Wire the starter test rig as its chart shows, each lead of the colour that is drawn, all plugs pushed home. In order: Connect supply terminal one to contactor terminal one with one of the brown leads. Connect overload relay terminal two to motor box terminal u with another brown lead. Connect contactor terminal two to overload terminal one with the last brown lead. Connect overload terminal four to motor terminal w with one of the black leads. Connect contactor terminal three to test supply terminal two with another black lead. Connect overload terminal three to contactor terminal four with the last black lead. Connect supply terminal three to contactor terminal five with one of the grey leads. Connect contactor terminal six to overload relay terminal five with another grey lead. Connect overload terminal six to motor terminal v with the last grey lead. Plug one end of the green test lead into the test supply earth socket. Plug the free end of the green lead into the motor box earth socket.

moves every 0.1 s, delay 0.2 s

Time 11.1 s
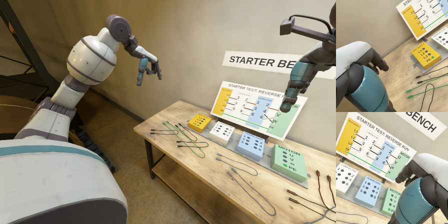C533 R597539330501600500571500570085t521486652i521629653m508554593e636540230 L476545402500600500428500430085t521514652i522371653m508446593e379566349 E545533

B501530514
B501528513
B501526511
B501524510
B501521509
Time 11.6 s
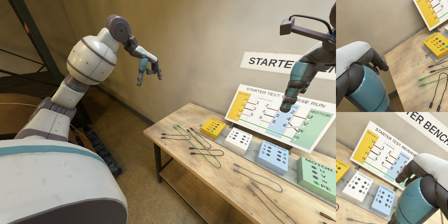C533 R597539330501600500571500570085t521486652i521629653m508554593e636540230 L476545402500600500428500430085t521514652i522371653m508446593e379566349 E545533

B501518508
B501515507
B501512505
B500508504
B500505502
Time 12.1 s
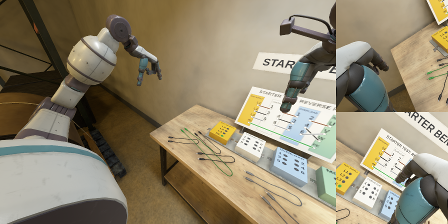C533 R597539330501600500571500570085t521486652i521629653m508554593e636540231 L476545402500600500428500430085t521514652i522371653m508446593e379566349 E545533

hold
hold
hold
hold
L500500500
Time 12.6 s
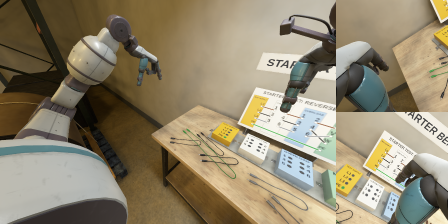C533 R597539330501600500571500570085t521486652i521629653m508554593e636540230 L476545402500600500428500430085t521514652i522371653m508446593e379566349 E545533

hold
hold
hold
hold
hold
